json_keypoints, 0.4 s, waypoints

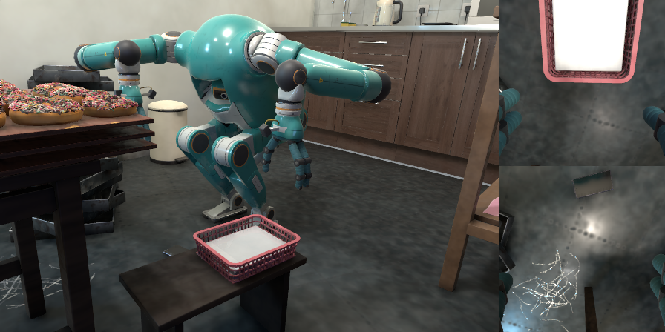R 507 15 463, 0 0 -100, 0 100 0, 126, tips 0 -75 146, 12 74 147, -12 74 147. L 366 494 435, 0 0 -100, -14 -99 0, 116, tips 0 67 146, 12 -66 147, -12 -66 147. Camera 1041 1015 722, -69 -65 -30, -70 72 4
{"right": {"points": [506.6, 14.9, 583.5, 506.6, -58.2, 463.5, 506.6, 87.9, 463.4], "thumb": [0.0, -74.9, 145.6], "index": [11.5, 73.6, 146.8], "middle": [-11.5, 73.6, 146.8]}, "left": {"points": [366.3, 493.5, 555.5, 356.6, 426.5, 435.4, 376.2, 560.6, 435.5], "thumb": [0.0, 67.0, 145.9], "index": [11.5, -65.6, 147.1], "middle": [-11.5, -65.6, 147.1]}}

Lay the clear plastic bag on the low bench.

{"right": {"points": [506.7, 15.0, 583.6, 506.6, -58.1, 463.6, 506.6, 88.0, 463.5]}, "left": {"points": [366.1, 493.5, 555.4, 322.1, 462.1, 435.4, 410.4, 524.8, 435.5], "thumb": [0.0, 55.4, 145.9], "index": [11.5, -48.6, 147.0], "middle": [-11.5, -48.6, 147.0]}}
